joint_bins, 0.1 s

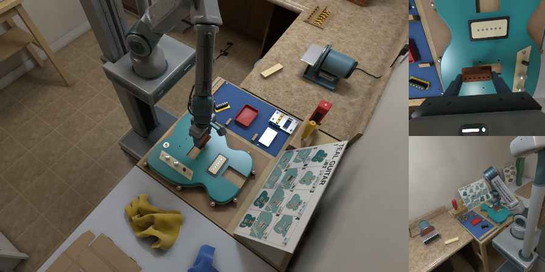R joints -16 38 -46 119 43 41 -58, 468 -154 108, 1 0 -100, -1 -100 0, 67. Torso joints 607. Base. Camera 748 -555 988, -28 41 -87, 82 58 1

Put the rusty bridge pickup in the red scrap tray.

117 129 129 128 129 127 138 133 128 128 128 128
